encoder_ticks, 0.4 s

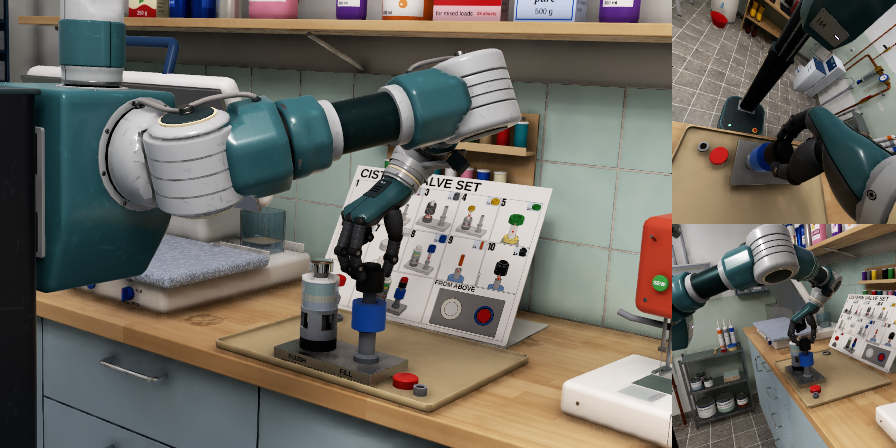R joints 107 32 -117 82 -40 92 63, 485 -107 166, 0 -1 -100, -93 37 -1, 35, tips 13 20 124, 24 69 125, 6 71 125, -10 42 56, -22 42 51. Torso joints 759. Base. Camera -618 -881 469, 78 60 -17, 61 -79 4
3269,2413,720,2983,1593,3097,2759,35,13,20,124,24,69,125,6,71,125,-10,42,56,-22,42,51,759,0,0,2048

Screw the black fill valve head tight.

3269,2423,720,2991,1596,3079,2775,20,15,29,123,24,68,124,6,68,124,-11,43,56,-21,41,52,759,0,0,2048
